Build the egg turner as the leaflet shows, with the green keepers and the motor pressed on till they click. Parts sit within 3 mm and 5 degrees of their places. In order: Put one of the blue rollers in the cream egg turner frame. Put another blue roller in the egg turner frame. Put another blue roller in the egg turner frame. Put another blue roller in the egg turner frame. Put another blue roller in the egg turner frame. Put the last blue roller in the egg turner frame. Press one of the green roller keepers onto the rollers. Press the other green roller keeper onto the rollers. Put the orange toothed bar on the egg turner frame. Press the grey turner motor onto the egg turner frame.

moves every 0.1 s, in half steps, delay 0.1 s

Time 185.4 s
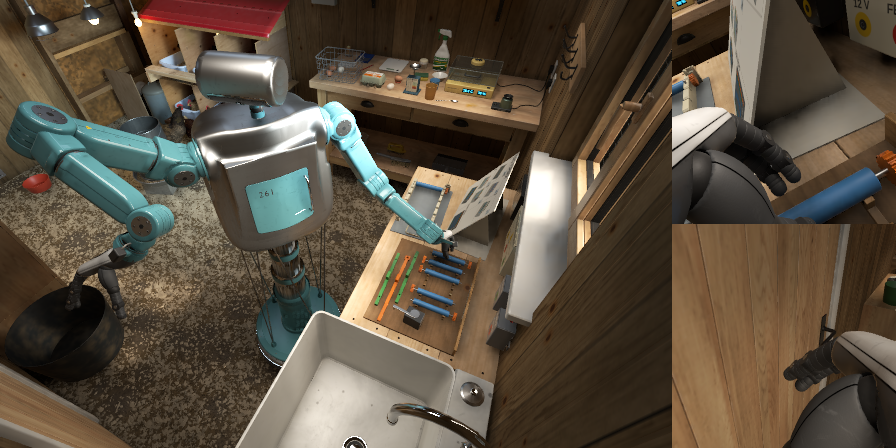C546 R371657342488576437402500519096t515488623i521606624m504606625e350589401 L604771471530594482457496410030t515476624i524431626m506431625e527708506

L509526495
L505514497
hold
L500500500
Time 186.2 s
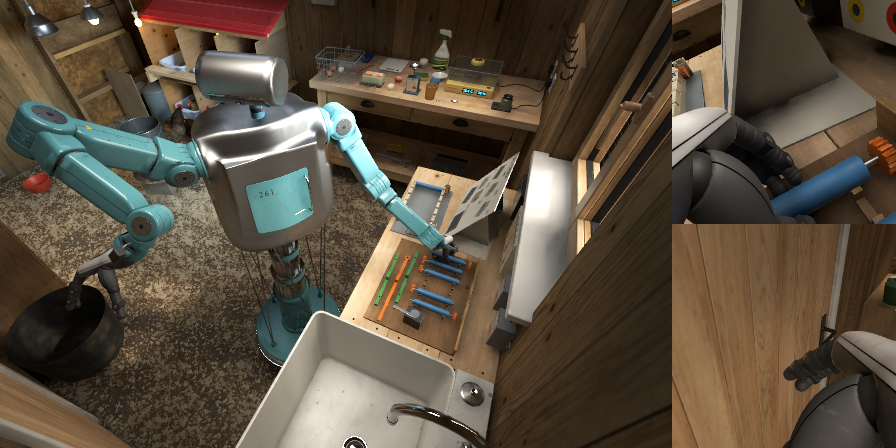C546 R371657342487576437402500519096t515488623i521606624m504606625e350589401 L605776470530594482457496410024t515473624i524435626m506434625e528708502

Lt500499500i500506500m500505500
Lt500501500i500506500m500505500
Li500501499m500505500
Lt500496499i499503499m500501499
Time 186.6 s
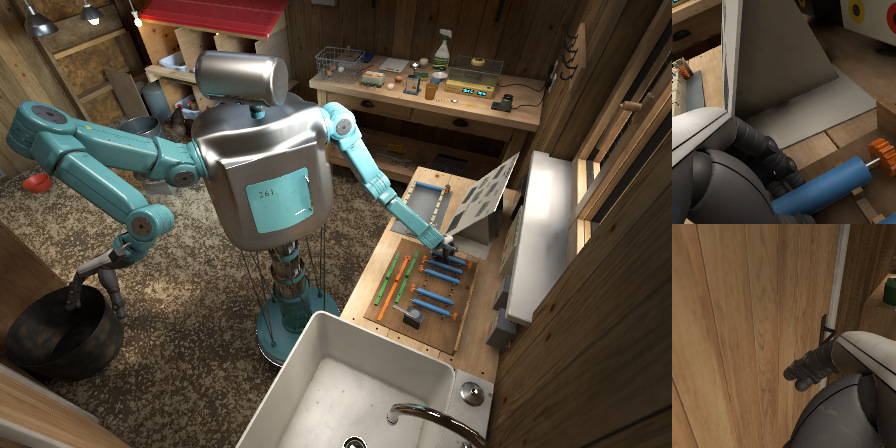C546 R371657342487576437402500519096t515488623i521606624m504606625e350589401 L605776470530594482457496410019t515474625i524440626m506439626e528708502

Lt501490498i499504498m500501499
Lt501486497i499507498m500503498
Lm500504498
Li499508498m500505498
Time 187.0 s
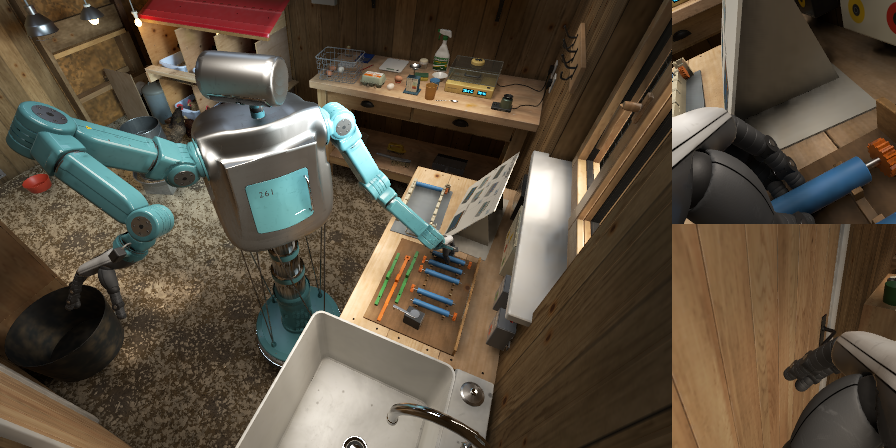C546 R371657342487576437402500519096t515488623i521606624m504606625e350589401 L605776470530594482457496410017t515472624i524440626m506439625e528708502

Lt501488497
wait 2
L500480502502502500500
L493458505
L473442520506502503500e489500547
L450434537510502504500e480498566
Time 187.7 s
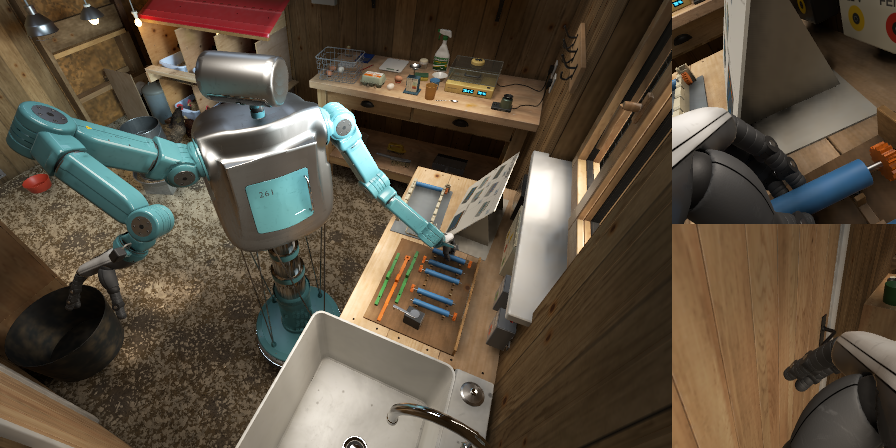C546 R371657342487576437402500519096t515488623i521606624m504606625e350589401 L605772470530594482456497410017t515472624i525440626m506440625e528708504

L435432555511504506500
L429436570513504508500
L436442587512502512500
L448450599510502514500e472474593
